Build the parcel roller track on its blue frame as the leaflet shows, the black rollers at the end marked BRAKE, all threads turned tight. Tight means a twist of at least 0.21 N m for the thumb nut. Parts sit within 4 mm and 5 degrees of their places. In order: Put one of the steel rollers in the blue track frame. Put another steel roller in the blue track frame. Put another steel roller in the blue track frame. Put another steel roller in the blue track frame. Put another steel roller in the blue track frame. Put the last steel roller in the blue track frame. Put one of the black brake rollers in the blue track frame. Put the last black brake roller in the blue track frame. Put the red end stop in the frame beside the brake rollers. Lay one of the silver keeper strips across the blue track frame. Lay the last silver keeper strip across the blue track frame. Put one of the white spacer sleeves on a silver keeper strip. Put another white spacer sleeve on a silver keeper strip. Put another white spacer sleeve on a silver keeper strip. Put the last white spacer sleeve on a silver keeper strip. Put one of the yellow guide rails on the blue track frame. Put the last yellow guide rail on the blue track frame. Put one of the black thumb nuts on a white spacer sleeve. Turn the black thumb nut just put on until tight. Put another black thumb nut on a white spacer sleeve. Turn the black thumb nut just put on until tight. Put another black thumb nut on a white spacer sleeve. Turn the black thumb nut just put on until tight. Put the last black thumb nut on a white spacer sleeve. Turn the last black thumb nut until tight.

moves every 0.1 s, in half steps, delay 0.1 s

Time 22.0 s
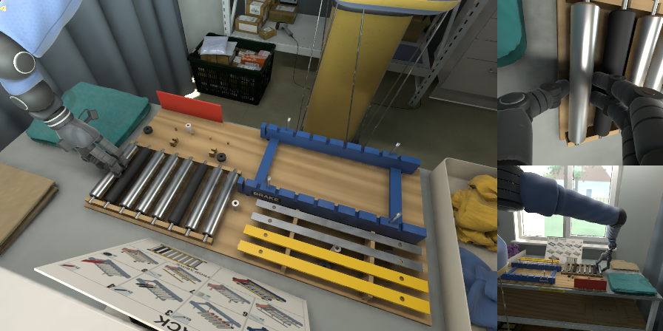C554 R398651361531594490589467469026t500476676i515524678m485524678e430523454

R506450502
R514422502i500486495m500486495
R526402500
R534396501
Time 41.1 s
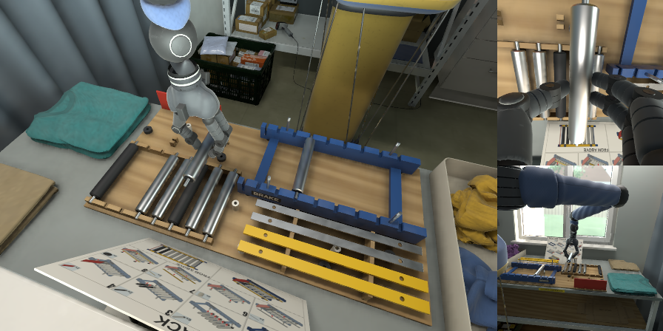C554 R478618354504600498594496467026t500475676i515524677m485524678e432493447

R608496502506500516500e544488412
R608496500506500516500
R608494500506500516500
R610496503506500516500
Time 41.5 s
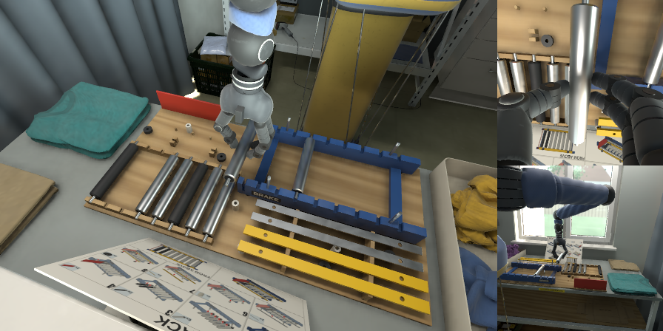C554 R499618354493600502594508467026t500475676i515524678m485524678e440491431

R610496503508500517500e581492391
R610498503508500517500e592494389
R608498502506500518500e596496397
R607502504506500518500e603506400
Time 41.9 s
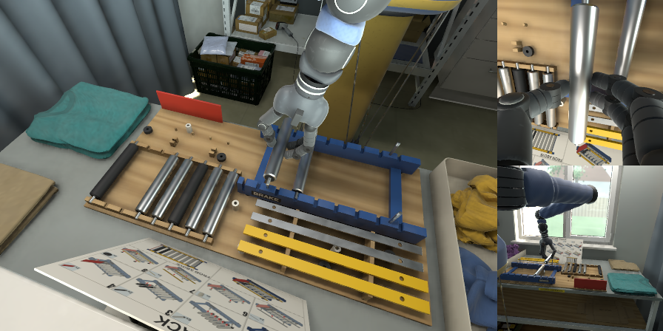C554 R525618354478597508592523468026t500476676i515524678m485524678e464489401

R605512503505500515500e606510408
R600528501505500513500e613510413
R584550503505500509500e614492425
R568564503502500505500e609478437
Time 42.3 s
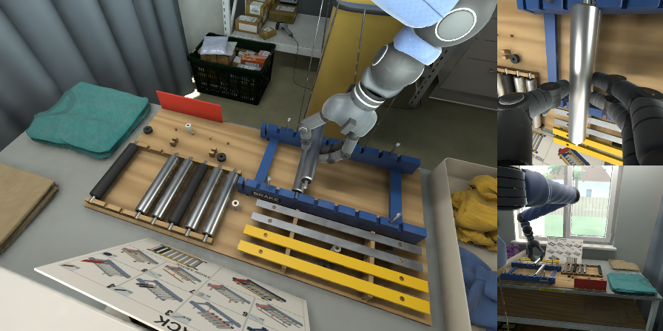C554 R544623354469594511589533469026t500476676i515524678m485524678e483490386

R544558503e581482458
R525538502e549486477
R510520502e524492490
Re503500499
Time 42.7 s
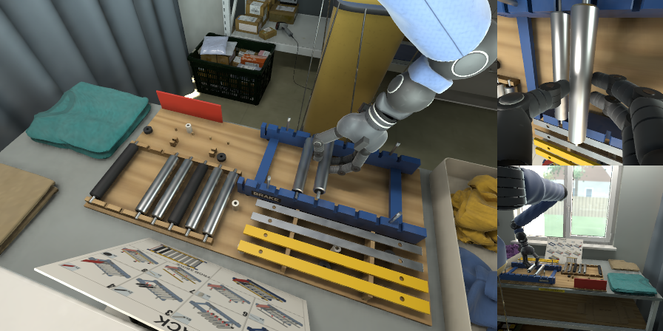C554 R552635355467594512588535469026t500476676i515524678m485524678e503486375

hold
hold
hold
hold
